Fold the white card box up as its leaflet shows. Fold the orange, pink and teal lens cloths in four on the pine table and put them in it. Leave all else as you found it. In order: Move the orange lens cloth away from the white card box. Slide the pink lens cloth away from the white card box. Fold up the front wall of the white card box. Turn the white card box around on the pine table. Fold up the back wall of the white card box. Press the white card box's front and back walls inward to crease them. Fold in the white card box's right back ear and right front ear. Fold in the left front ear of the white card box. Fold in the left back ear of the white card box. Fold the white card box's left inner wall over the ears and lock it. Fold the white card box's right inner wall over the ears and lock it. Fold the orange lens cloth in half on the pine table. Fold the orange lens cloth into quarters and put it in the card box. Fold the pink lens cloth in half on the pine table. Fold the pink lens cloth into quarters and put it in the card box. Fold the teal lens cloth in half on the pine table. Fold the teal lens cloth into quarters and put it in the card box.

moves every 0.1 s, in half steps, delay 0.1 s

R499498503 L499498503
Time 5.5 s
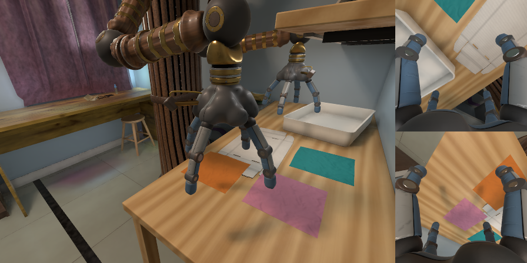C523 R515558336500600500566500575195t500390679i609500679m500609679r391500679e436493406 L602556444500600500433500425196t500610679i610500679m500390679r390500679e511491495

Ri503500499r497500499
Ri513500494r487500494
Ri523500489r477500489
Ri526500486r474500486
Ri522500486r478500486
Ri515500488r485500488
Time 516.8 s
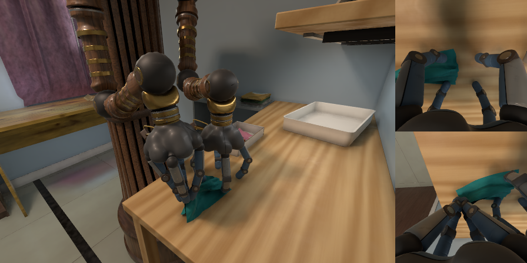C523 R491577333515598487599485507004t500490684i509500683m497513682r491501683e415541417 L517589365501600501495499600093t500556679i557499679m500444678r443500679e489529465

L504506509i500502501
L504506509m499499501
L502506510
L502506510
L504506509
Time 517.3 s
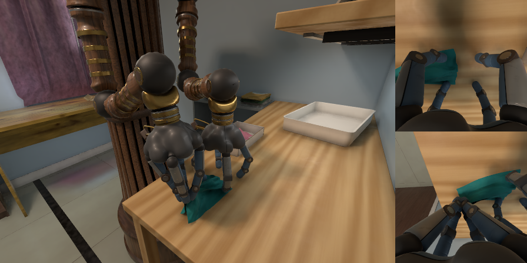C523 R491577333515598487599485507004t500490684i509500683m497513682r491501683e415541417 L518589366501600501494499600094t500556679i557499679m500443679r443500679e489529465

Li499502500
L501506508
L502506510i499502500
L504506509
L504506509m499501500
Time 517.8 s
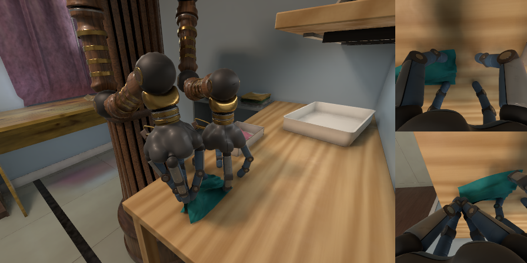C523 R491577333515598487599485507004t500490684i509500683m497513682r491501683e415541417 L518589367501600501494499600094t500556679i557500679m500443679r443500679e490530466

hold
L501506508i499501500
L503506507
hold
hold
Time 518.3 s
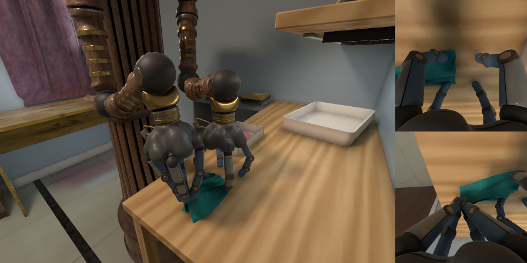C523 R491577333515598487599485507004t500490684i509500683m497513682r491501683e415541417 L519589367501600501494499600093t500556679i557500679m500444679r443500679e490530466

hold
Lm500500501
hold
hold
hold
Li499501499
hold
hold
Li500499500
Li501499501
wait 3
Lm499500500
Li501499501
Li502499501
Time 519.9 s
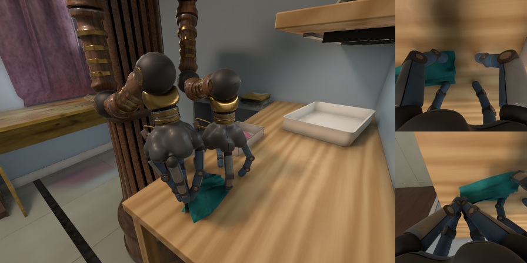C523 R491577333515598487599485507004t500490684i509500683m497513682r491501683e415541417 L519589367501600501495499600094t500556679i555500679m500443679r443500679e490530467

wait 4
Li503499501
Lm499501501
hold
hold
hold
Lm498501500
Li503499500
hold
hold
hold
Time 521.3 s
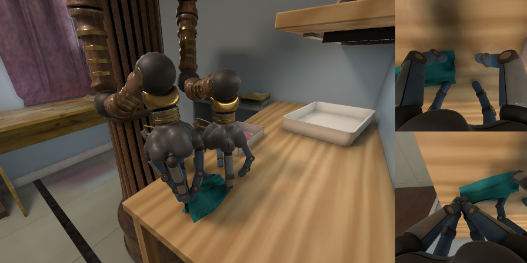C523 R491577333515598487599485507004t500490684i509500683m497513682r491501683e415541417 L519589367501600501494499600093t500556679i557500679m500444679r443500679e490530467

Lm499500501
hold
Li502500501m500499501
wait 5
Li501500501
hold
Lm500498500
hold
Li501501501
hold
hold
hold
Lm501498501
hold
hold
Li501502500
L498506505
hold
hold
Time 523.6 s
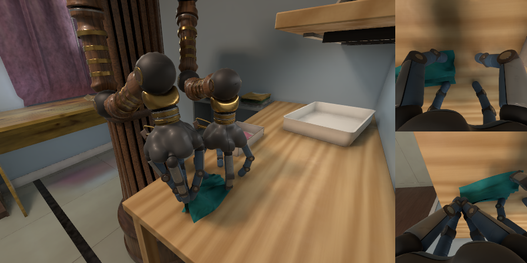C523 R491577333515598487599485507004t500490684i509500683m497513682r491501683e415541417 L519589367501600501494499600093t500556679i557500679m500444679r443500679e490530467

hold
Li500501501
hold
hold
hold
Lm501499501
hold
hold
hold
Lm502499501
hold
Li501501500
hold
Li500501500
hold
hold
Lm502498501
hold
hold
hold
Lm502498500
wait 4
Lm501499501
hold
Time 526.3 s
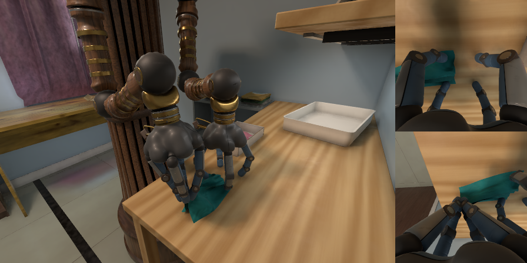C523 R491577333515598487599485507004t500490684i509500683m497513682r491501683e415541417 L519589367501600501494499600093t500556679i556500679m500444679r443500679e490530467

hold
hold
hold
hold
hold
hold
hold
Lm500499501
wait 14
L499496503502500499500t500498500i497500500m500502500r503500500
L500494504t500492500i492500500m500508500r509500500
L499490503t500489500i488500500m500513500r512500500
L499486503t500489500i488500500m500513500r512500500
L499484503t500489500i488500500m500513500r512500500
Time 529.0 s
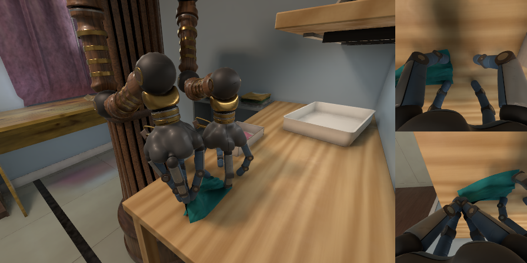C523 R491577333515598487599485507004t500490684i509500683m497513682r491501683e415541417 L519588368501600501494499600076t500547679i548500679m500452679r452500679e490530466

L499486503i493500500m500507500r507500500
L500490500t500497499i494500498m500506498r506500498
L498492496t500499501i498500500m500503500r502500500
L495494489t500500501i499500500m500502500r501500500
L494496485t500495499i494500498m500507498r507500498
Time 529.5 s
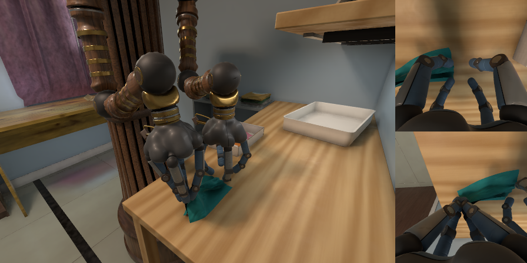C523 R491577333515598487599485507004t500490684i509500683m497513682r491501683e415541417 L519585367501600502494498600057t500539679i538500678m500463679r462500678e490529465

L494498485t500498500i499500500m500502500r502500500
L495498489t500497499i497500499m500503499r503500499
L496500495t500494498i492500498m500508497r507500498
L497504499t500499500i501500501m500500501r499500501
L498510501t500497499i496500499m500505499r505500499
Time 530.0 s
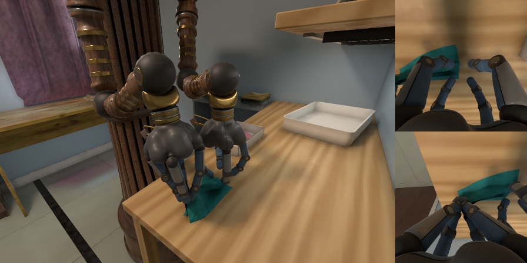C523 R491577333515598487599485507004t500490684i509500683m497513682r491501683e415541417 L517585363501600502494498600044t500533677i532500677m500470677r468500677e489528462

L499514503t500503501i504500502m500495502r496500502
L499514503t500502501m500496501
L499510503
L499504503
hold
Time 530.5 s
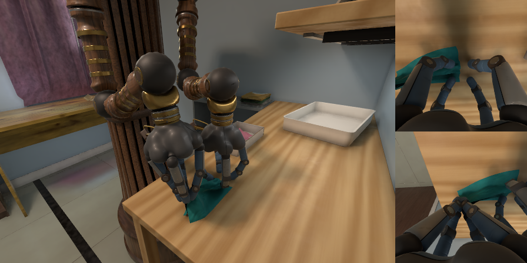C523 R491577333515598487599485507004t500490684i509500683m497513682r491501683e415541417 L517589363501600502494498600050t500535679i535500679m500466678r465500679e489528462

hold
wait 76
L501500502
L501502502
L499502503
hold
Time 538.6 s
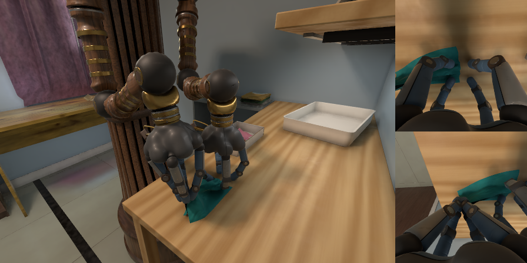C523 R491577333515598487599485507004t500490684i509500683m497513682r491501683e415541417 L517589363501600502494498600050t500535679i535500679m500466678r465500679e489528463

L500502504
Lm500499501
hold
L501504502
Lm500498501
hold
L500504504
hold
Li501499501m500497502
Lm500496502
Lt500499500i500499501m500498502r501500500
L499504503t500495500i495499500m500504501r505500500
L498504501i495500500
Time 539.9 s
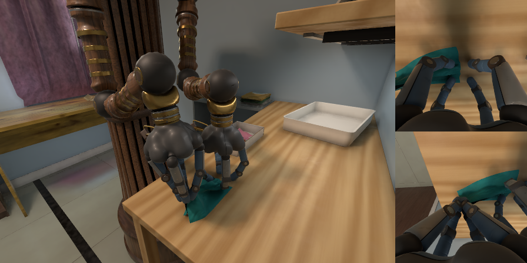C523 R491577333515598487599485507004t500490684i509500683m497513682r491501683e415541417 L517589363501600501494499600049t500535679i534500679m500466679r465500679e489528463

L498504501t500495500i495500500m500505500r505500500
L496504502t500495500i495500500m501505500r505500500
L496504502t500495500i495500500m501504500r505500500
L498504501t500495500i496500500m501504500r505500500
L498504501t500495500i496500500m500504501r505500500
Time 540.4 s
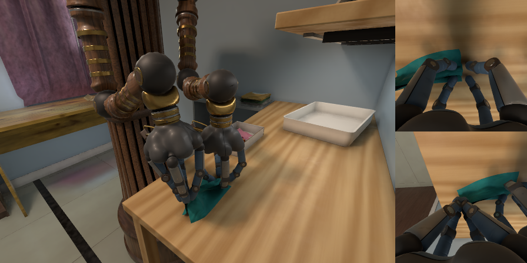C523 R491577333515598487599485507004t500490684i509500683m497513682r491501683e415541417 L516589362501600501494499600032t500526679i526500678m500475678r473500679e489528462

L496504502t500495500i496500501r505500500
L496504502t500495500i496500501m500503501r505500500
L496504500t500495500i496499500m501504501r506500500
Lt500495500i495499500m501504501r506500500
L497504499t500495500i496499500m501504501r506500500
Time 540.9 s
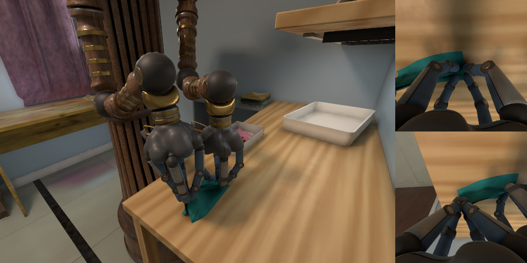C523 R491577333515598487599485507004t500490684i509500683m497513682r491501683e415541417 L516589361501600501494499600018t500519679i519501678m499482678r480500679e489527461

Lt500495500i496500500m501504500r506500499
L496504502t500495500i495499500m501504500r506500499
L496504500t500495500i495499500m502504501r506500500
Lt500495500i495499500m502504501r505500500
L497504499t500494499i494499500m502505500r507500499
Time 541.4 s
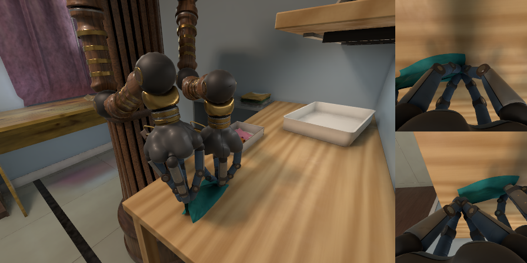C523 R491577333515598487599485507004t500490684i509500683m497513682r491501683e415541417 L515589360501600501494499600006t500513680i514501679m498487679r487501680e489527461

L496506500t500492498i493499499m502501499r502499498
L496506500t500497498i492499499m502501499
Lt500492496i492499496m502509496r511500495
L498504501t500488493i486499491m502517492r518501491
Lt500483490i480498486m502523487r524500486
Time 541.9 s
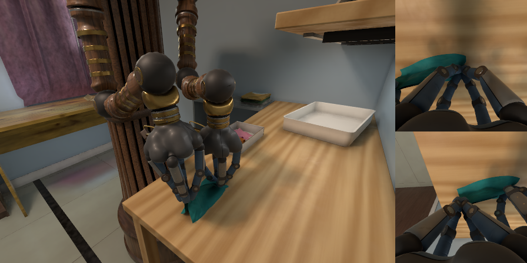C523 R491577333515598487599485507004t500490684i509500683m497513682r491501683e415541417 L514589360501600502494498600004t500511681i511502681m498488680r487500680e489526460

hold
Lr522500487
Lt500484491i480498487
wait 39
L500502504
L500498504
R499498503503498501500 L499492503
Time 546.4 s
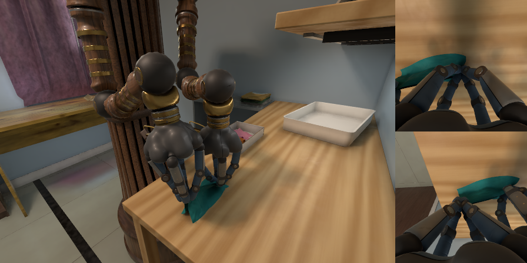C523 R491577333515598487599485507004t500490684i509500683m497513682r491501683e415541417 L514589360501600502494498600002t500510680i512502680m498489680r489499680e489527460

R500498500507498501500 L501488502499500503500
R500496500507500501500 L501484502
R500496500508500503500 L503480503498500501500
R500496500510500502500 L502478504496500502500
R501496502510500502500 L503478503
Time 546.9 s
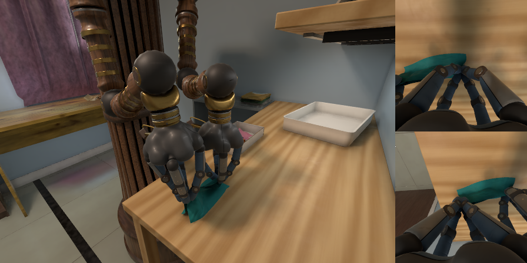C523 R491577333514599495599486506004t500490684i509500683m497513682r491501683e424540418 L515584360500600500494500600002t500510680i512502680m498489680r489499680e489527461

R501496502510500502500 L503478501499500503500
R500496500510498502500 L503478501
R499494498511498504500 L504478500498500501500
R502494499511500504500 L506476499
R505490496508500503500e557486495 L507478501498500501500
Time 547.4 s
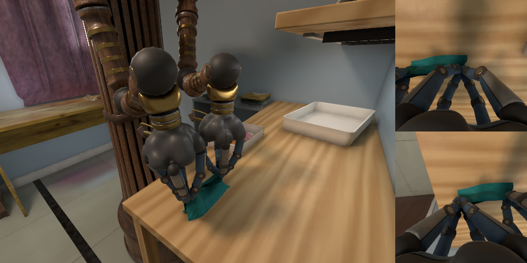C523 R491576332512599505599488506004t500490684i509500683m497513682r491501683e436538417 L516579360499600499494501600002t500510680i512502680m498489680r489499680e489526460

R504482483504500500500e588476508 L505480502
R503486488504500500500e622460526 L504484500499500503500
R503498512508500503500e619456538 L506484499
R505500517503500507500e571470528 L509484501
R506490508495498509500e528488510 L506482499498500501500
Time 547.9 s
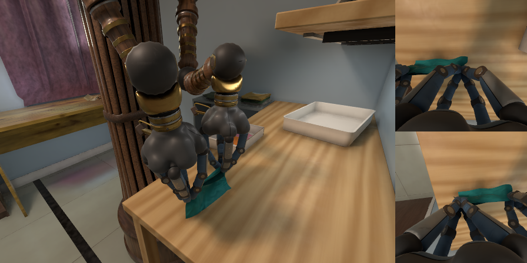C523 R492574331511599510599489505004t500490684i509500683m497513682r491501683e460530422 L518574359497600498494502600002t500510680i512502680m498489680r489499680e490525458

R506484498493498509500 L504482498
R509482496492500508500 L504484498
R511484495493502505500 L506486498
R507488497495500504500 L506488499498500501500
R504492500
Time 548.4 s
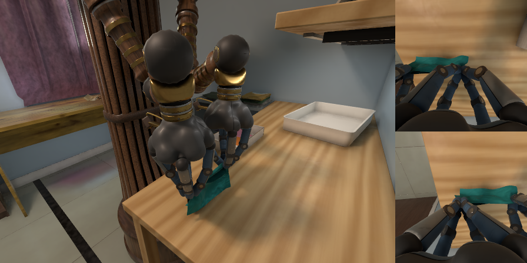C523 R494570330505600505600495506004t500490684i509500683m497513682r491501683e462529422 L519570358496600497494503600002t500510680i512502680m498489680r489499680e491525457

R501496502
L499498503
hold
hold
hold
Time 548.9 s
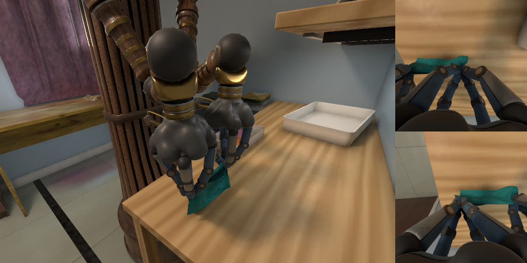C523 R494570330504600505600495506004t500490684i509500683m497513682r491501683e462529422 L519570358496600497494503600002t500510680i512502680m498489680r489499680e491525457

hold
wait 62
R496500506496500495500 L497500503496500495500
R495502509490502491500 L495500504491500489500
R493502509486502488500 L492500508489500485500
R491502510487500486500 L490500511489500485500
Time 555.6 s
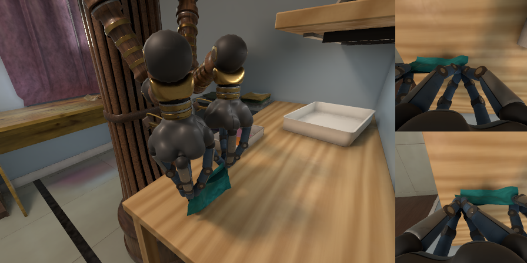C523 R494571330509600500599492506004t500490684i509500683m497513682r491501683e456532426 L519571358502600492494508600002t500510680i512502680m498489680r489499680e489527462

R491502510487500486500e450518526 L491502508488500483500
R493502509486500487500e462512534 L492506508488500483500
R493504509486500487500e479504542 L491506508487500486500
R491506510488502488500e489500544 L491506510488498488500
R490506513492502491500 L490508513491500489500
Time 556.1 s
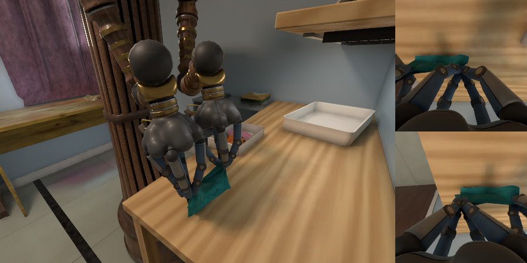C523 R492572331521597487598480507004t500490684i509500683m497513682r491501683e446535437 L517572359516597482496519598002t500510680i512502680m498489680r489499680e488532472

R488508514491500493500 L490508511493500488500
R488510512490500491500 L490508511493500490500
R488510512490500491500 L488510512492500491500
R488510514490500491500 L486512513491500489500
R487510514490502491500 L487512514491500489500
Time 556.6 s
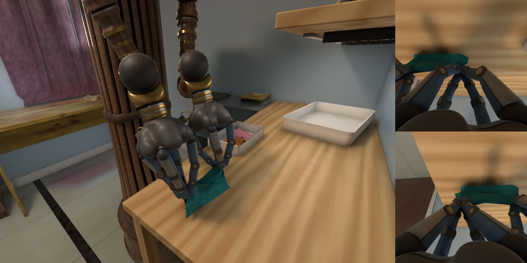C523 R489575334530593478596472509004t500490684i509500683m497513682r491501683e447533450 L514575362525593475498527596002t500510680i512502680m498489680r489499680e487536481

R487510514491502493500e522478547 L487510514492500491500
R487510516491500493500e528476545 L485510515492500491500
R487510514493500494500e526476541 L485510515493500490500
R485510515493500494500e524478535 L487510514494500492500
R485510515493500494500e522478532 L484510513495500493500
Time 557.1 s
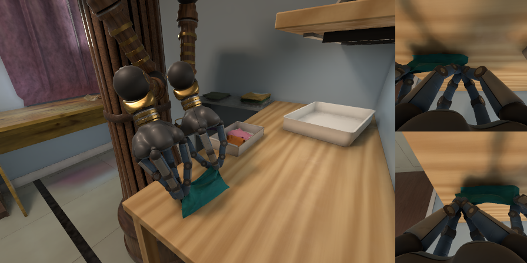C523 R486578337536588470593466511004t500490684i509500683m497513682r491501683e453526462 L511577365534588468501534594002t500510680i512502680m498489680r489499680e487538490

R485510515494502496500e522480530 L484510513495500493500
R485508515494502496500e523478527 L485510515495498493500
R485508515493500494500e520478526 L487510514495500493500
R487508514494500496500e511484521 L486508513496500495500
R487508514497500497500 L486508513496500495500
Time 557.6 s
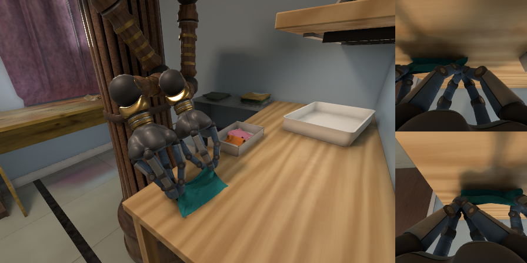C523 R482580341540584465591462513004t500490684i509500683m497513682r491501683e458521470 L507580368539585464503538592002t500510680i512502680m498489680r489499680e488539496

R485510515497500497500 L486508513
R484508513 L486506513499500498500
R484506513497500499500e488498514 L484506513499500498500
R486506513e480502515 L484508513499500498500
R486506513499500498500e484500513 L487506514499500498500
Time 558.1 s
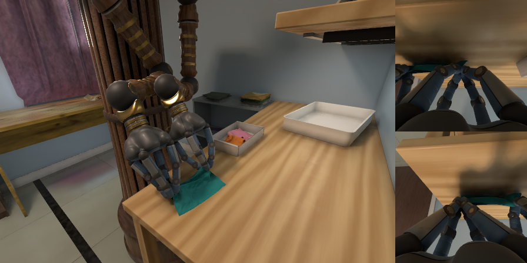C523 R479583344542583463591460514004t500490684i509500683m497513682r491501683e456520474 L504583371541583463504539592002t500510680i512502680m498489680r489499680e488540500

R486506513499502498500e490498511 L488506512497500499500
R488506512e488500512 L488506512497500499500
R490504511497500499500e481502512 L488504512499500498500
R488502512 L488502512
R488502512 L488504512
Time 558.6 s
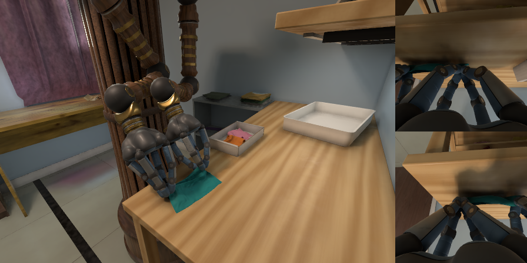C523 R475585347543582461590459514004t500490684i509500683m497513682r491501683e452520478 L500584374542582462504541591002t500510680i512502680m498489680r489499680e489541503

R491502510e516492502 L489504509
R499498503e500500500 L499498503
L504496498
L502498499
R500500500
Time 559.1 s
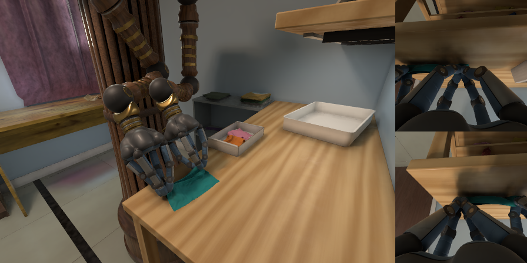C523 R474585348543582461590459514004t500490684i509500683m497513682r491501683e452519479 L499585375542582462504540591002t500510680i512502680m498489680r489499680e489541504

hold
hold
R499498503
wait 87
R497500503501500502500 L497500503
R495500504503500503500 L495500504501500502500
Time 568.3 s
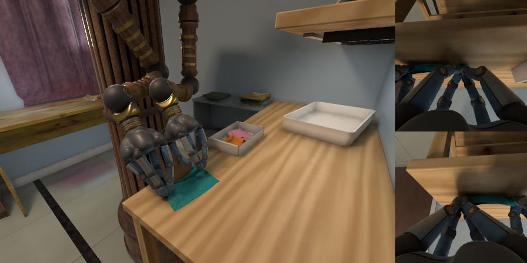C523 R474585348543582461590460514004t500490684i509500683m497513682r491501683e452519478 L499585375542582462504540591002t500510680i512502680m498489680r489499680e489541504

R495500504504500505500e493506494 L493500505502500504500
R495500504504500505500e482510495 L493500505502500504500
R495500504505500507500e478514494 L492500508502500504500
R492500506505500507500e479514492 L491500508502500504500
R493498505507500506500e487510490 L491500508502500506500
